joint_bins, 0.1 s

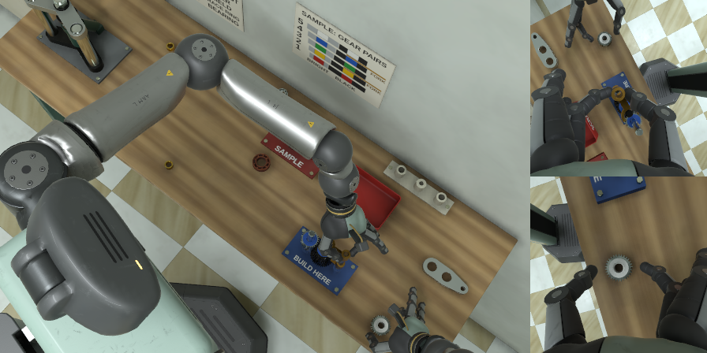R joints 57 63 -90 90 -49 12 112, 455 -305 41, 0 48 -88, 100 0 0, 63, tips 0 -41 145, 23 102 129, 0 40 146, -23 100 131. L joints 84 10 -100 88 -56 10 148, 464 -133 191, -17 -43 -89, -94 35 1, 14, tips 0 16 144, 23 -80 144, 0 -15 146, -23 -81 144. Torso joints 875. Base. Camera 154 -229 1448, 22 26 -94, 76 -65 0

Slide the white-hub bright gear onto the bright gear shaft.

128 128 128 128 128 128 128 130 128 128 128 128 128 128 128 128 128 128 128 128 128 127 127 127 128 128 127 0 128 128 128 128 128 128 128 128 128 128 128 128 128 128 128 128
